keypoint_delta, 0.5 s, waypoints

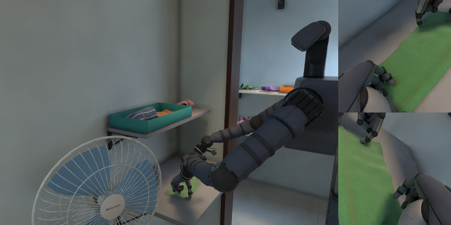R 100 637 1308, -19 98 0, -87 -17 -46, 35, tips 16 12 125, 15 81 126, 6 43 75, -10 40 66, -22 39 59. L 73 641 1102, 19 98 7, 72 -9 -69, 34, tips 15 -13 124, 15 -82 125, 7 -44 74, -10 -40 66, -22 -39 60. Base. Camera 1419, 0 21 98, 100 0 0

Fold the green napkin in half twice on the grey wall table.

R490501500495500497503501501t500502500m500499499r500500500l501500500 L529503488499500502505501496t500500500i500502500m500500500r500500500l500500500 B500500500
